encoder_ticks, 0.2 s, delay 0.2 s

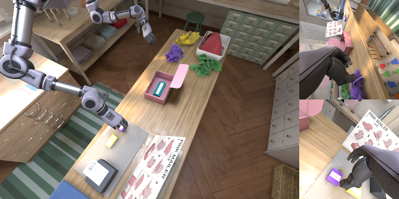R joints -31 56 90 21 -30 54, 343 -620 919, 0 0 -100, 88 -48 0, 67, tips 15 6 125, 24 88 126, 5 88 125, -11 40 66, -27 38 59. L joints 7 -11 95 33 -74 -112, 526 82 937, 61 -8 -78, 11 99 -2, 30, tips 15 -24 124, 23 -70 125, 5 -69 125, -13 -70 122, -33 -70 110. Torso joints 613. Base. Camera 543 -892 1669, -3 50 -87, 100 3 -2
1699,2685,3073,2292,1704,2665,67,15,6,125,24,88,126,5,88,125,-11,40,66,-27,38,59,2130,1921,3128,2422,1206,775,30,15,-24,124,23,-70,125,5,-69,125,-13,-70,122,-33,-70,110,613,0,0,2048

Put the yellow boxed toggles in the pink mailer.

1615,2762,2956,2377,1860,2678,67,15,5,125,24,88,126,5,89,125,-11,40,66,-27,38,59,2130,1921,3128,2421,1207,775,31,15,-24,124,23,-70,125,5,-70,125,-13,-69,122,-33,-70,110,613,0,0,2048
